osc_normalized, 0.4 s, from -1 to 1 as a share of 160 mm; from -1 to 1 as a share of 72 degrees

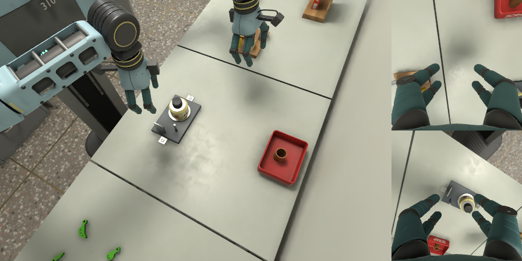R 379 65 165, -1 1 -100, -69 72 2, 60, tips 19 -38 131, 19 39 131, -19 38 131, -19 -39 131. L 475 374 142, 22 4 -97, 16 -99 0, 61, tips 18 38 130, 19 -38 131, -19 -38 131, -19 38 131. Base. Camera 740 -74 658, -36 28 -89, 72 69 -8

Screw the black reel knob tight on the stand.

[-0.055, -0.230, 0.081, 0.000, 0.000, 0.000, -0.08, 0.000, 0.000, 0.000, 0.000, 0.000, 0.000, 0.000, 0.000, 0.000, 0.000, 0.000, 0.000, 0.000, 0.000, 0.000, 0.000, 0.000, 0.000, -0.09, 0.000, 0.000, 0.000, 0.000, 0.000, 0.000, 0.000, 0.000, 0.000, 0.000, 0.000, 0.000, 0.000, 0.000, 0.000]
